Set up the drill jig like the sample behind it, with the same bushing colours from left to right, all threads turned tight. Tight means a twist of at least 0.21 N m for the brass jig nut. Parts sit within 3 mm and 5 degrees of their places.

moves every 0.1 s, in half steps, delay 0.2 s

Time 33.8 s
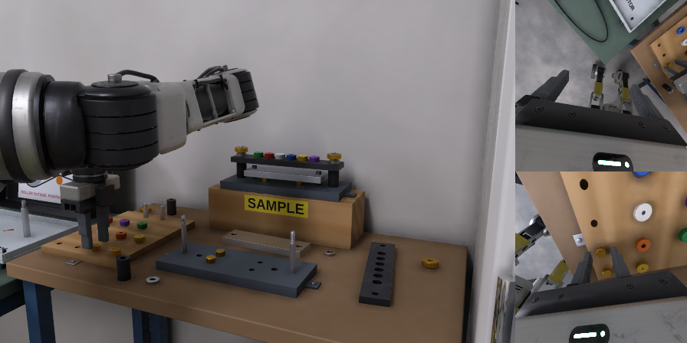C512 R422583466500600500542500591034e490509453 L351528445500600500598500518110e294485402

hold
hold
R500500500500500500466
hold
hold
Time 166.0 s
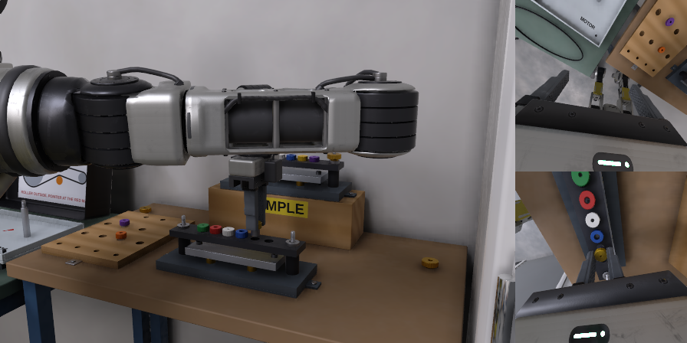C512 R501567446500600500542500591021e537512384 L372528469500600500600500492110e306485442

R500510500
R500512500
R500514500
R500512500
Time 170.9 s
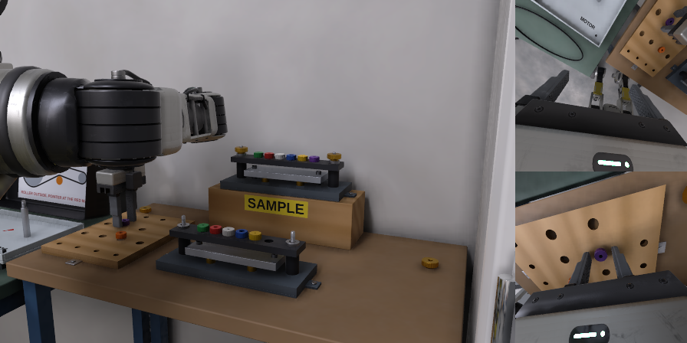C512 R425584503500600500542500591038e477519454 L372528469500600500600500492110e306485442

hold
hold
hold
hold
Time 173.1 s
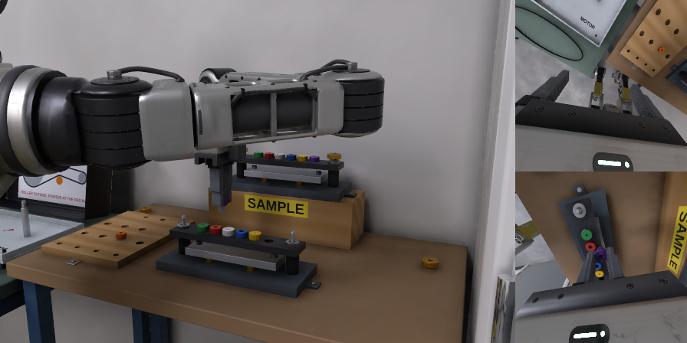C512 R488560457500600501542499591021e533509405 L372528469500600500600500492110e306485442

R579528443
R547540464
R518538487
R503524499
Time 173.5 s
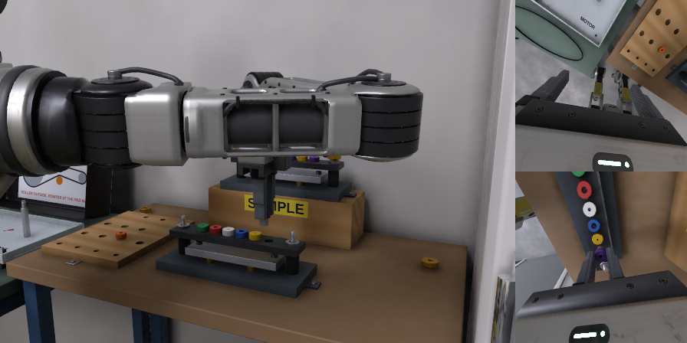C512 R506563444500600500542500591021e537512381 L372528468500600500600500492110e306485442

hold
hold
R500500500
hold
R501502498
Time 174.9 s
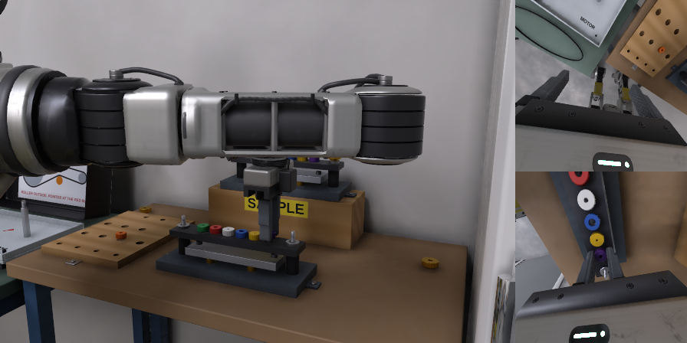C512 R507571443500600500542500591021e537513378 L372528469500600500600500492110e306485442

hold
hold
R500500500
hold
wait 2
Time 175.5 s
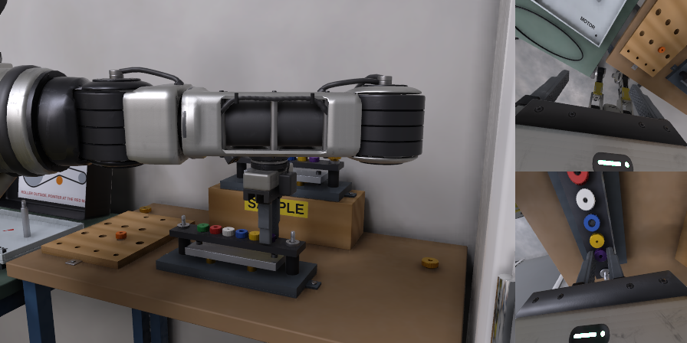C512 R507572443500600500542500591021e537513378 L372528468500600500600500492110e306485442

R500500500500500500513
hold
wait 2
R502494501
R504474500
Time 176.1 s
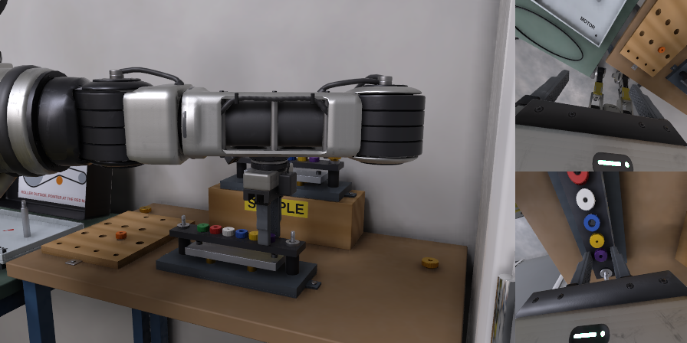C512 R507572443500600500542500591034e537513378 L372528469500600500600500492110e306485442

R519456503500498500514
R555456508500492500500
R591470514499484502500
R612498516500472500500
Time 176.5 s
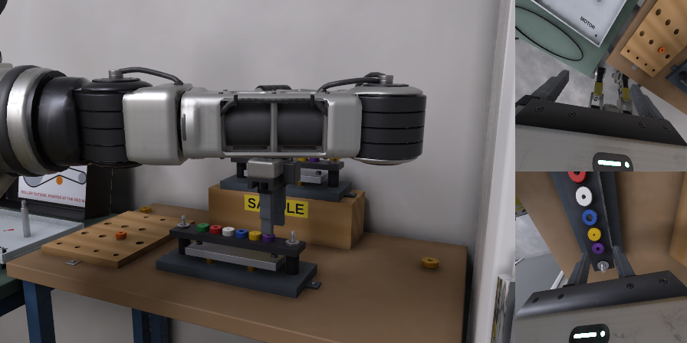C512 R510566444500600501540499591048e537513377 L372528469500600500600500492110e306485442

R618520518500460500500
R622528520498454499500
R624530521499452497500
R624530521501452498500
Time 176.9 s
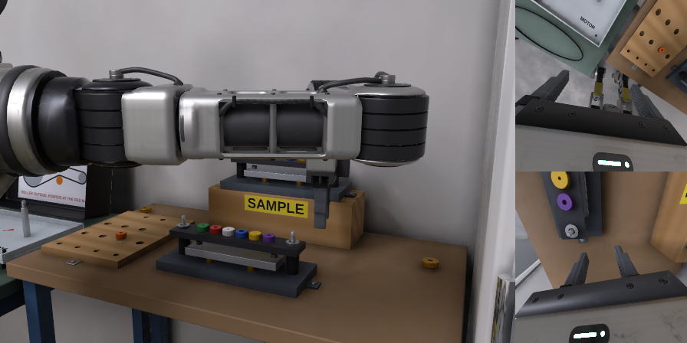C512 R534566447499600500519500598048e537513375 L372528468500600500600500492110e306485442

R622530520501454498500
R622530520501454498500
R617530519501458498500
R602532518501470498500e494504572
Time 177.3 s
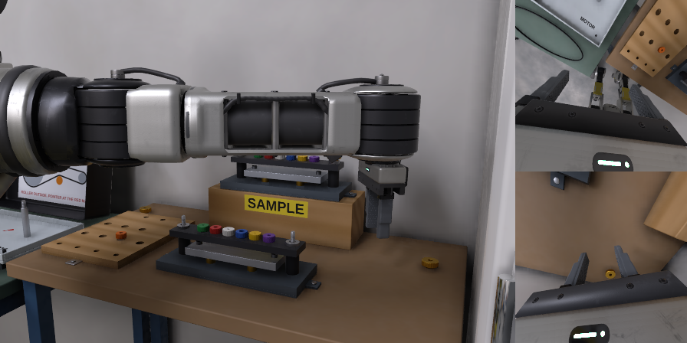C512 R556571451499600500489500599048e537513382 L372528468500600500600500492110e306485442

R585532515499480497500e486506579
R562532512e484510569
R537536507499496497500
R520526504
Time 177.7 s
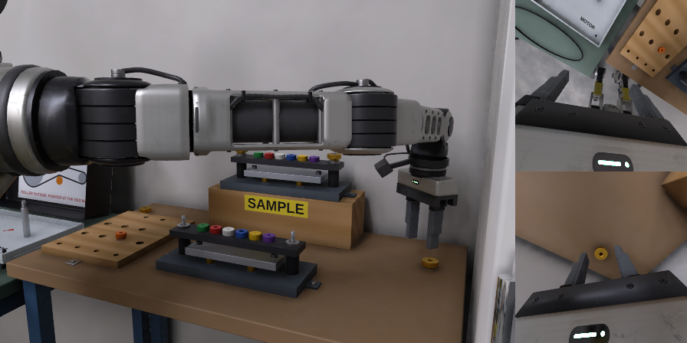C512 R580578454499600500466500594048e535515397 L372528469500600500600500492110e306485442

R508512502501500498500
hold
hold
R500514500
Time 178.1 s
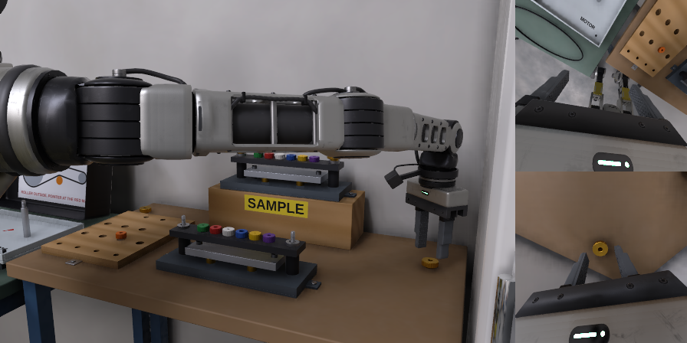C512 R584583455500600500465500594048e533517405 L372528469500600500600500492110e306485442

R500528500
R500532500
R500528500
R498518499
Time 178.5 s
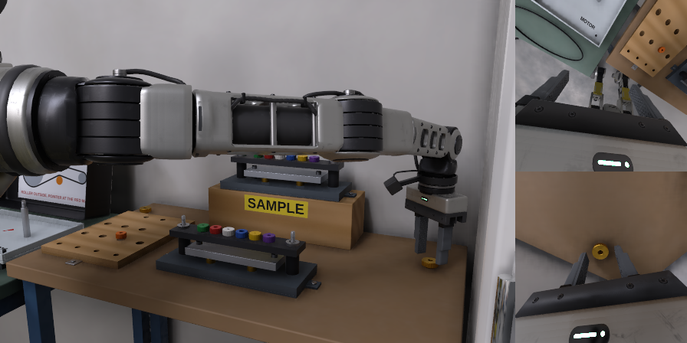C512 R584586455500600500465500594048e533518405 L372528469500600500600500492110e306485442

R500508500
hold
R500500500
hold
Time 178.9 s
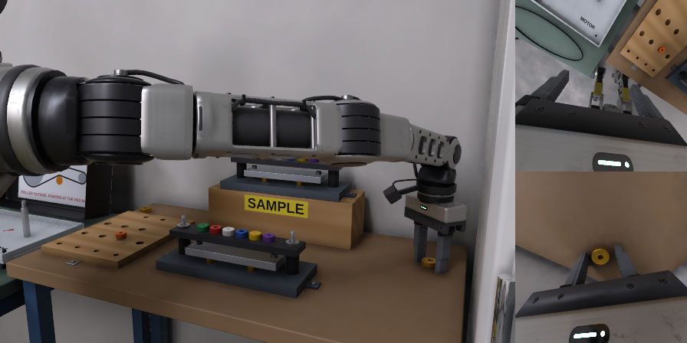C512 R583589455500600500465500594048e533520406 L372528468500600500600500492110e306485442

R501500498500500500460
R500500500500500500460
R500500500500500500460
R500500500500500500490
R500500500500500500490
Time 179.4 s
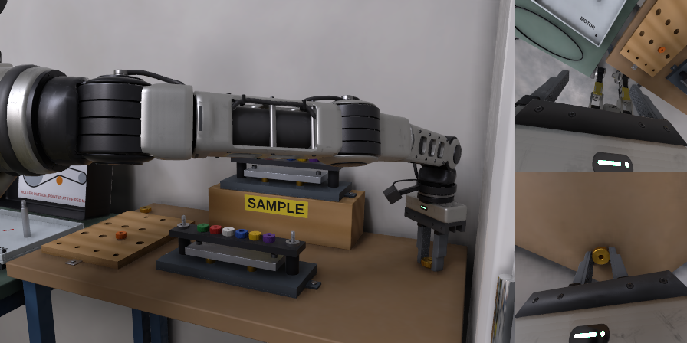C512 R583590455500600500465500594029e533520406 L372528469500600500600500492110e306485442

R500500500500500500490
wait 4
R494476499
R484452496500498500500
R462446490500490500500
R438454484500482500500
R424460481500474500500
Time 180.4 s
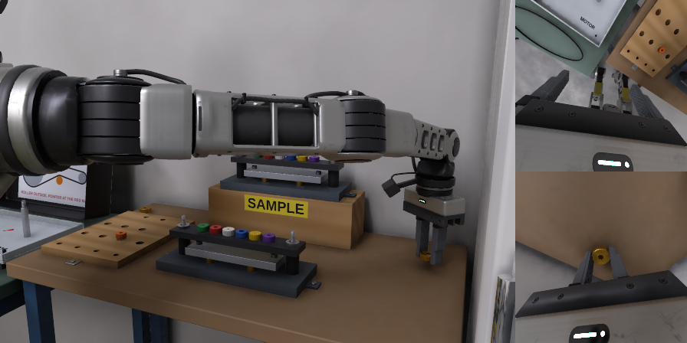C512 R582585455500600500464500593029e534517402 L372528469500600500600500492110e306485442

R405460477499454502500
R387462474499432502500
R375462470499420502500
R373464469499418502500
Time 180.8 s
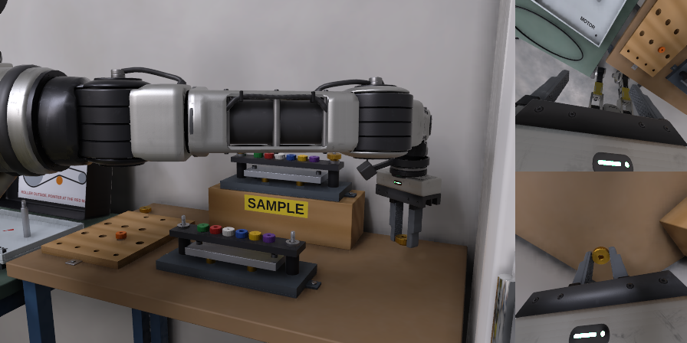C512 R566576451501600500445500584029e537514385 L372528469500600500600500492110e306485442

R373464469499418502500
R375464470499420502500
R383468472499434502500
R395476474499450502500
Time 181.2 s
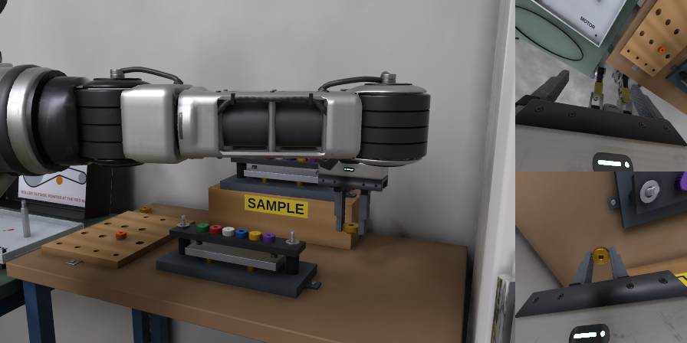C512 R540568444501600500408501540029e537513372 L372528469500600500600500492110e306485442

R427494483498472503500
R459510491
R483514497499498502500
hold
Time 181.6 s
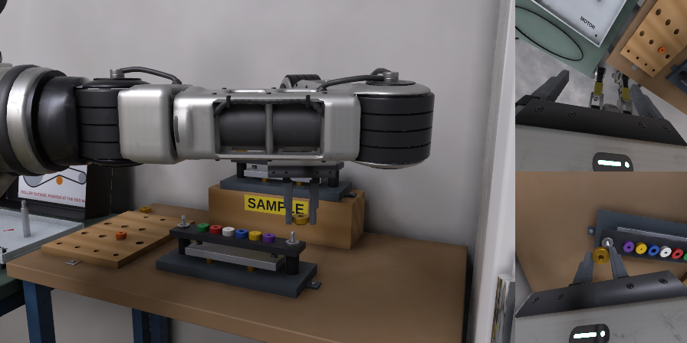C512 R520563439501600501400501505029e536512369 L372528469500600500600500492110e306485442

hold
hold
hold
R499504502
R499508502
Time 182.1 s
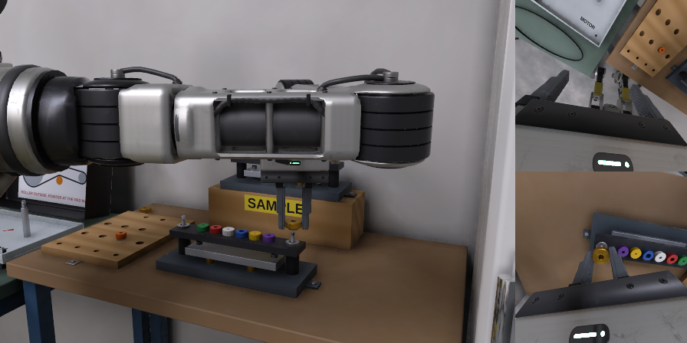C512 R517565439500600500400500503029e536512369 L372528469500600500600500492110e306485442

R500510500
R500510500
R500512500
R500512500
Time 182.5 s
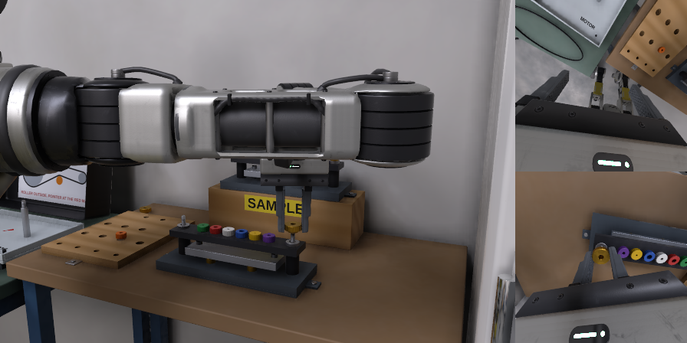C512 R517566439500600500400500503029e536512369 L372528469500600500600500492110e306485442

R500512500
R500510500
R500506500
R500502500
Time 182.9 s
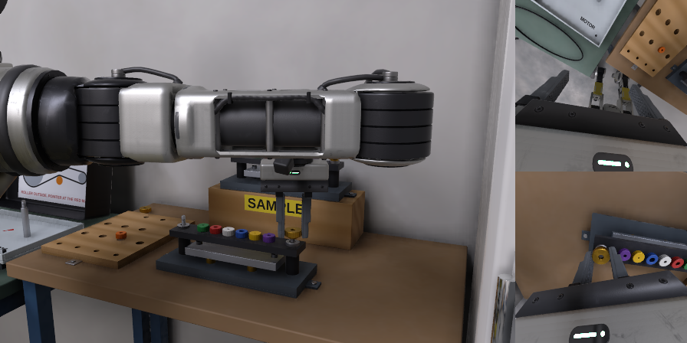C512 R517569439500600500400500503029e536512369 L372528469500600500600500492110e306485442

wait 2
R500500500500516500500
R500498500500536500500
R500498500500570500500
R500498500500602500500
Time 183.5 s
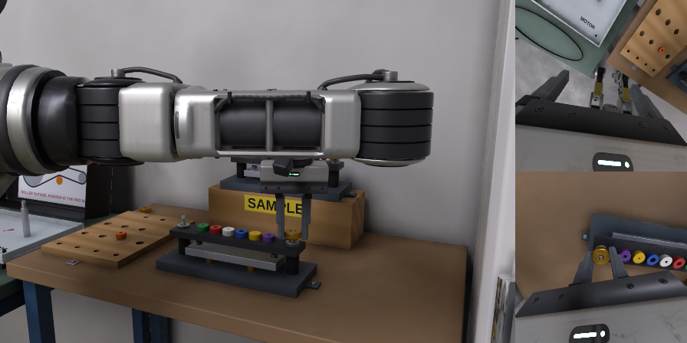C512 R517569439500600500400500507029e536512369 L372528468500600500600500492110e306485442

R500498500500618500500e502504501
R500498500500620500500
R500498500500620500500
R500498500500622500500
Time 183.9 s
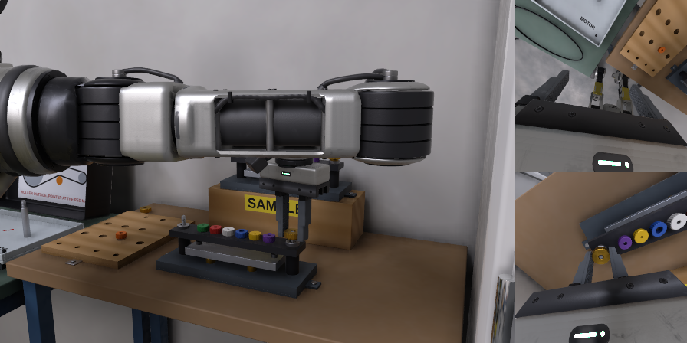C512 R517569439500600500419500558029e536512369 L372528469500600500600500492110e306485442

R500498500500622500500
R500498500500620500500
R500498500500620500500e500506500 Le500498500
R500498500500622500500
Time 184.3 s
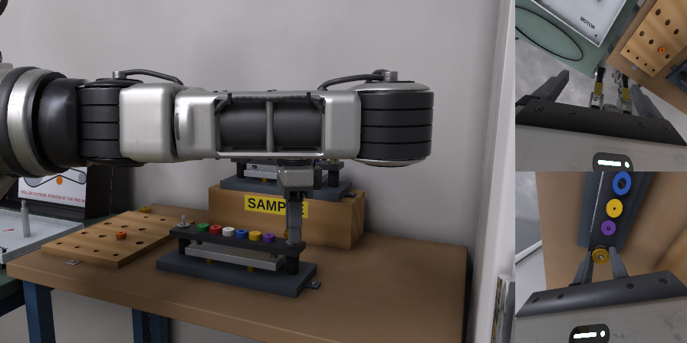C512 R517569438500600500505500600029e536512369 L372528469500600500600500492110e306485442

R499498502500622500500
R499498502500620500500
R499498502502620501500
R499498502502622501500
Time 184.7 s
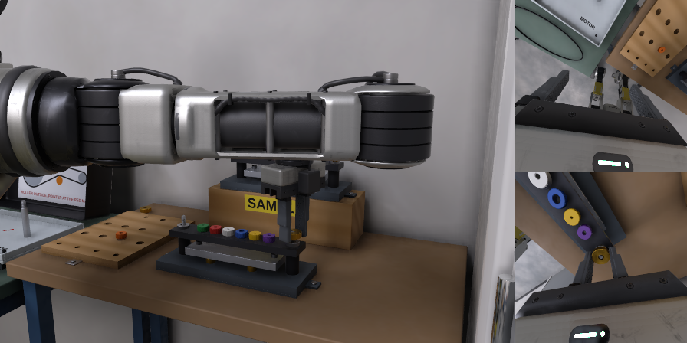C512 R517569438500600500580500560029e536513369 L372528468500600500600500492110e306485442

R499498502500622500500
R501498503500620500500
R501498503500620500500e500506500 Le498500499
R501498503500622500500
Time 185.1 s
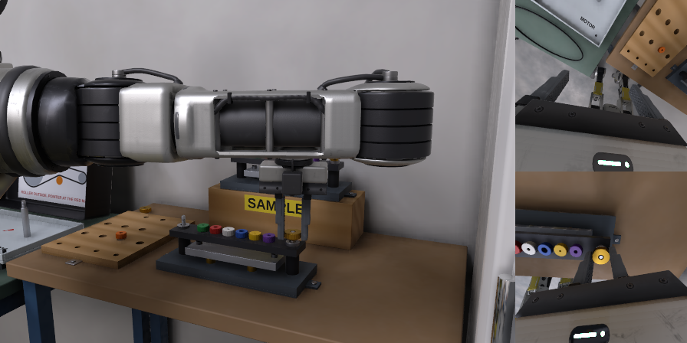C512 R517569438500600500597500476029e536512369 L372528468500600500600500492110e306485442

R501498503500622500500
R501496503500620500500
R502496501500620500500
R502496501500622500500
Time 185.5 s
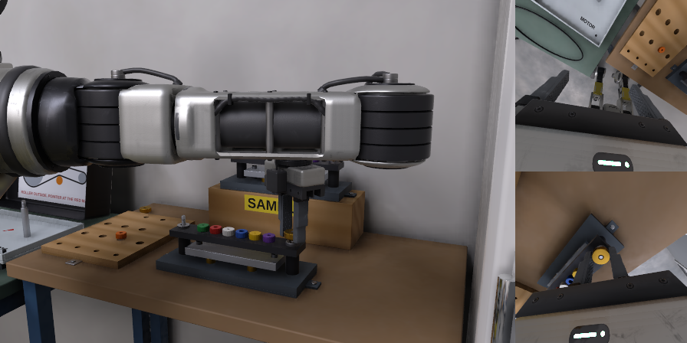C512 R517569438500600500543500410029e536513369 L372528468500600500600500492110e306485442

R502496501500622500500
R502496501500616500500
R502496501500588500500
R502496501500554500500e502506501
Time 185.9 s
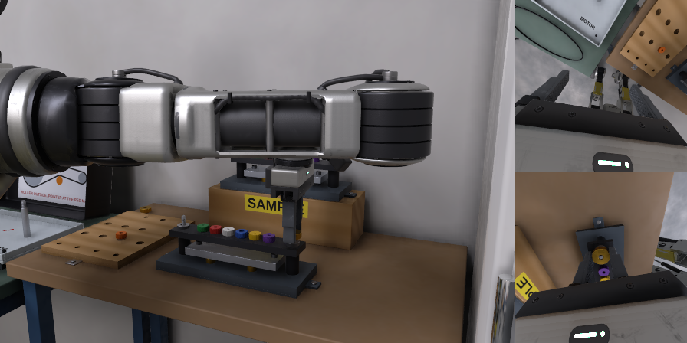C512 R517570439500600500457500410029e536512369 L372528469500600500600500492110e306485442

R502496501500526500500
hold
hold
hold
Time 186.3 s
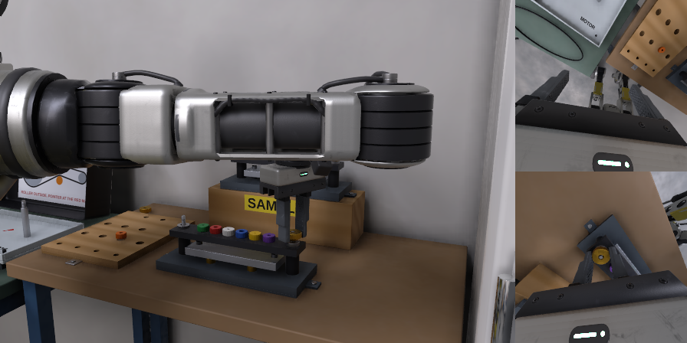C512 R517570439500600500422500438029e536513369 L372528469500600500600500492110e306485442

R500500500
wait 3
R500498500500484500510
R502498501500464500507
R501498498500428500500
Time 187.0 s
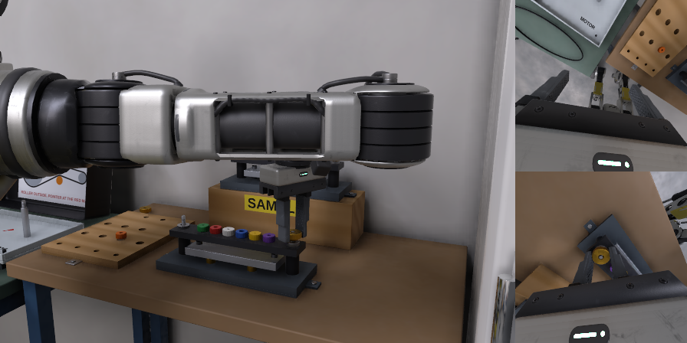C512 R517570439500600500422500437029e536513369 L372528468500600500600500492110e306485442

R501500498500396500500
R500500500500382500500
R500500500500380500500
R500500500500378500500
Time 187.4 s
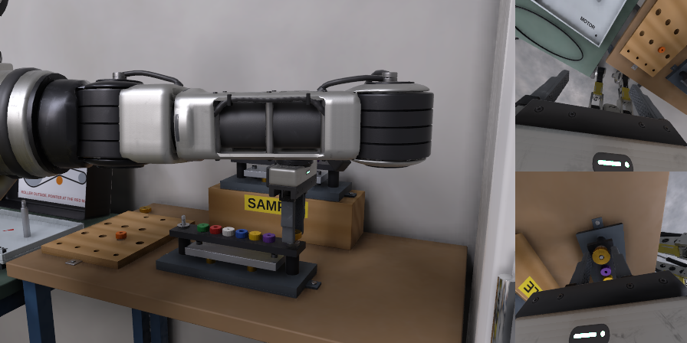C512 R517569439500600500460500408036e536512369 L372528469500600500600500492110e306485442

R500500500501378498500
R500500500501378498500e502504501
R500500500500378500500
R500500500500378500500
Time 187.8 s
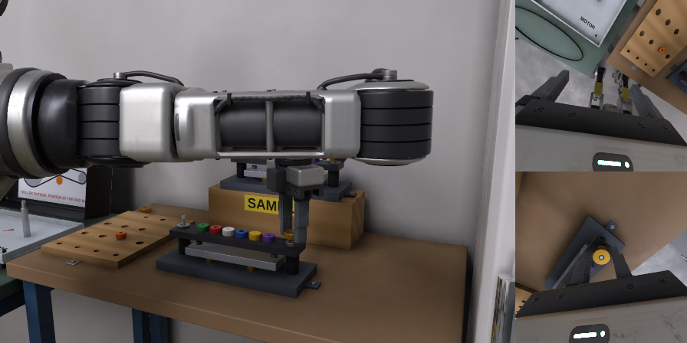C512 R517569439500600500555500417036e536512369 L372528469500600500600500492110e306485442

R500500500500378500500
R500500500500378500500
R500500500500380500500
R500500500500380500500
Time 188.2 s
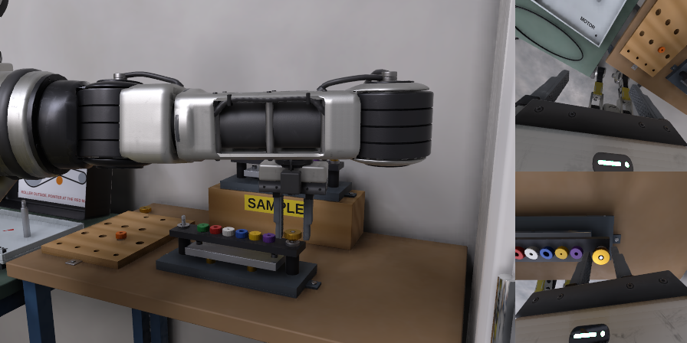C512 R517569439500600500600500491036e536512369 L372528469500600500600500492110e306486442

R500498500500378500500e500506500 Le500498500
R500500500500378500500
R500500500500378500500
R500500500500378500500
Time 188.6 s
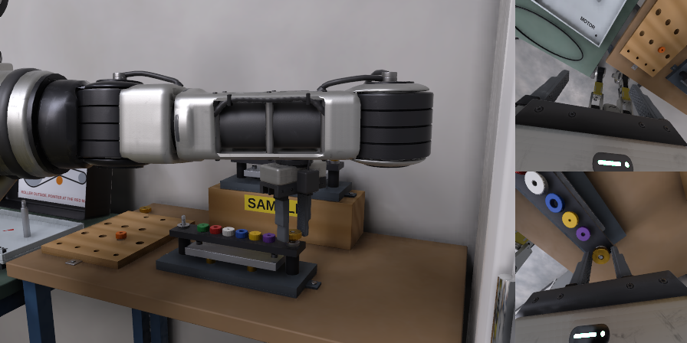C512 R517569439500600500570500571036e536512369 L372528469500600500600500492110e306485442

R500500500500378500500
R500500500500378500500
R500500500500378500500
R500500500500380500500
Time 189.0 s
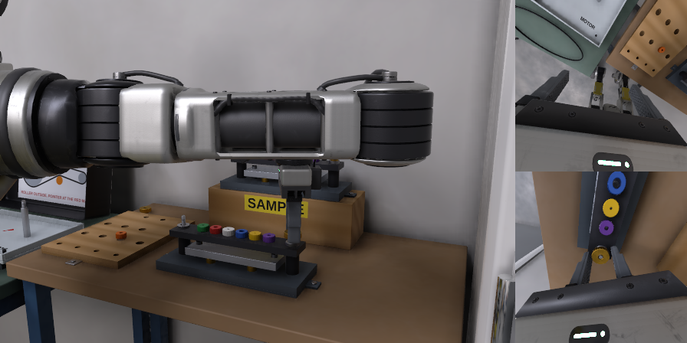C512 R517569439500600500488500599036e536512369 L372528469500600500600500492110e306485442

R500500500500380500500e502504501
R500500500500378500500
R500500500500384500500
R500500500500412500500
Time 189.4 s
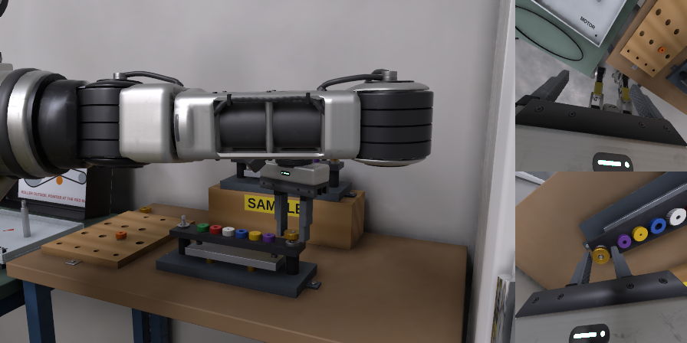C512 R517569439500600500416500554036e536512369 L372528469500600500600500492110e306485442

R500500500500448500464
R500500500500490500500
R500500500500526500500
R500500500500570500500
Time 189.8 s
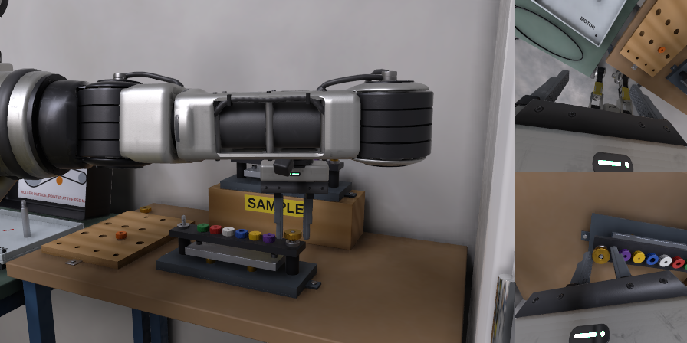C512 R517569439499600500400499503029e536512369 L372528469500600500600500492110e306485442

R500500500500604500500
R500500500500618500500e502506501
R500500500500620500500
R500500500500622500500
